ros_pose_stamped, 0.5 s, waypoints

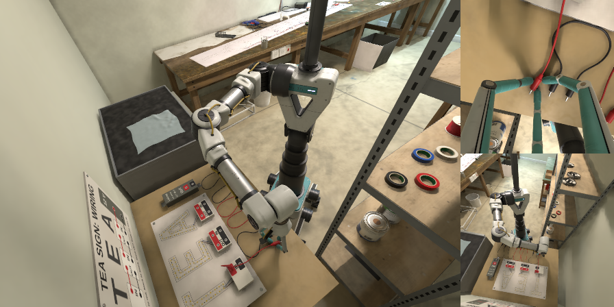R 550 97 12, 0 0 -100, -68 -73 0, 20, tips 0 -16 200, 15 9 199, -14 9 199. Base. Camera 860 178 835, -56 -42 -72, -50 86 -11
pose: {position: {x: 0.5500, y: 0.0972, z: 0.0117}, orientation: {x: -0.931, y: 0.365, z: 0.001, w: 0.002}}
gripper: {position: 0.0204}
thumb: {thumb_x: 0.0000, thumb_y: -0.0157, thumb_z: 0.1996}
index: {index_x: 0.0152, index_y: 0.0088, index_z: 0.1993}
middle: {middle_x: -0.0142, middle_y: 0.0086, middle_z: 0.1994}
base: {forward: 0.0000, left: 0.0000, turn_left: 0.000}

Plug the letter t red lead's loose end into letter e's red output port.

pose: {position: {x: 0.5498, y: 0.0969, z: 0.0099}, orientation: {x: -0.931, y: 0.365, z: 0.004, w: 0.004}}
gripper: {position: 0.0000}
thumb: {thumb_x: 0.0000, thumb_y: -0.0030, thumb_z: 0.1960}
index: {index_x: 0.0010, index_y: 0.0005, index_z: 0.1945}
middle: {middle_x: -0.0007, middle_y: 0.0000, middle_z: 0.1945}
base: {forward: 0.0006, left: -0.0001, turn_left: 0.000}
